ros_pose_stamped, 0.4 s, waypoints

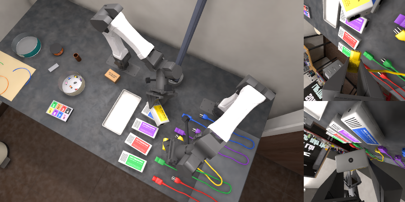R 220 -7 114, 79 38 -49, -61 56 -56, 59. L 359 123 164, 30 -49 -82, -13 83 -55, 25. Camera 431 87 962, -25 -13 -96, -46 89 0
right_pose: {position: {x: 0.2204, y: -0.0066, z: 0.1137}, orientation: {x: -0.464, y: 0.727, z: -0.061, w: 0.502}}
right_gripper: {position: 0.0587}
left_pose: {position: {x: 0.3591, y: 0.1233, z: 0.1643}, orientation: {x: -0.107, y: 0.947, z: -0.274, w: 0.127}}
left_gripper: {position: 0.0252}

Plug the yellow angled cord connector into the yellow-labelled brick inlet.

right_pose: {position: {x: 0.2485, y: -0.0087, z: 0.1430}, orientation: {x: -0.457, y: 0.673, z: -0.167, w: 0.556}}
right_gripper: {position: 0.0487}
left_pose: {position: {x: 0.3738, y: 0.1190, z: 0.2038}, orientation: {x: -0.176, y: 0.896, z: -0.359, w: 0.193}}
left_gripper: {position: 0.0152}
